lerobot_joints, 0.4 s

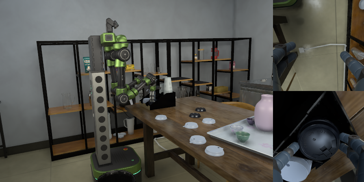R joints -10 -10 133 26 -91 145, 402 -117 845, 0 0 -100, -61 -80 0, 79, tips 0 -47 145, 12 48 147, -12 48 147. L joints 16 -1 113 -36 -91 -123, 443 390 784, 0 0 -100, 17 98 0, 88, tips 0 53 146, 12 -52 147, -12 -52 147. Torso joints 549. Base. Camera -363 -1942 1276, 31 94 -17, 95 -32 -5
{"right_j1.pos": -9.5, "right_j2.pos": -9.8, "right_j3.pos": 132.6, "right_j4.pos": 26.3, "right_j5.pos": -91.1, "right_j6.pos": 144.9, "right_grip.pos": 62, "right_thumb_x.pos": 0.0, "right_thumb_y.pos": -47.5, "right_thumb_z.pos": 145.2, "right_index_x.pos": 11.5, "right_index_y.pos": 48.1, "right_index_z.pos": 147.2, "right_middle_x.pos": -11.5, "right_middle_y.pos": 48.3, "right_middle_z.pos": 147.4, "left_j1.pos": 15.7, "left_j2.pos": -1.0, "left_j3.pos": 112.7, "left_j4.pos": -35.6, "left_j5.pos": -91.3, "left_j6.pos": -123.2, "left_grip.pos": 70, "left_thumb_x.pos": 0.0, "left_thumb_y.pos": 53.4, "left_thumb_z.pos": 145.7, "left_index_x.pos": 11.5, "left_index_y.pos": -52.4, "left_index_z.pos": 146.8, "left_middle_x.pos": -11.5, "left_middle_y.pos": -52.0, "left_middle_z.pos": 146.8, "t1.pos": 549.5, "forward.pos": 0.0, "left.pos": 0.0, "turn_left.pos": 0.0}

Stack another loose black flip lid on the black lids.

{"right_j1.pos": -7.6, "right_j2.pos": -5.7, "right_j3.pos": 137.3, "right_j4.pos": 27.4, "right_j5.pos": -99.5, "right_j6.pos": 147.9, "right_grip.pos": 70, "right_thumb_x.pos": 0.0, "right_thumb_y.pos": -53.8, "right_thumb_z.pos": 145.2, "right_index_x.pos": 11.5, "right_index_y.pos": 52.0, "right_index_z.pos": 146.1, "right_middle_x.pos": -11.5, "right_middle_y.pos": 52.1, "right_middle_z.pos": 146.3, "left_j1.pos": 15.7, "left_j2.pos": -1.0, "left_j3.pos": 112.7, "left_j4.pos": -35.6, "left_j5.pos": -91.3, "left_j6.pos": -123.1, "left_grip.pos": 70, "left_thumb_x.pos": 0.0, "left_thumb_y.pos": 53.0, "left_thumb_z.pos": 145.6, "left_index_x.pos": 11.5, "left_index_y.pos": -52.7, "left_index_z.pos": 146.8, "left_middle_x.pos": -11.5, "left_middle_y.pos": -51.8, "left_middle_z.pos": 146.8, "t1.pos": 549.5, "forward.pos": 0.1, "left.pos": 0.0, "turn_left.pos": 0.0}
